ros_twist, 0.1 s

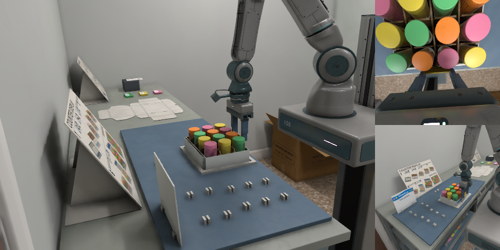R 328 -126 77, 0 0 -100, -2 -100 0, 60. Camera 827 777 467, -30 -90 -32, -94 34 -5

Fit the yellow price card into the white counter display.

twist: {linear: {x: 0.013, y: -0.001, z: -0.015}, angular: {x: 0.00, y: 0.00, z: 0.00}}
gripper: {position: 0.058}
